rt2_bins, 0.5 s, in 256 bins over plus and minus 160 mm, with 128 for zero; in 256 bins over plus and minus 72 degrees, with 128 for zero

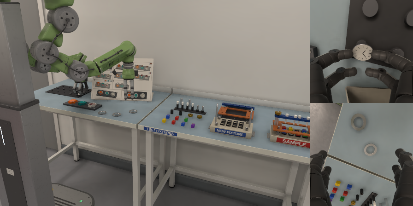R 372 -367 135, 0 0 -100, 89 46 0, 126, tips 18 -74 147, 18 74 147, -18 74 147, -18 -74 147. L 519 99 12, -15 -1 -99, 97 17 -15, 29, tips 18 24 130, 18 -22 130, -18 -15 129, -18 15 129. Base. Camera -878 -1041 612, 87 35 -36, 38 -92 1

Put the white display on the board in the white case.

0 128 128 128 128 128 128 0 128 128 128 128 128 128 128 128 128 128 128 128 102 109 160 125 126 126 226 128 129 128 128 124 130 128 125 129 128 131 130 128 128 128
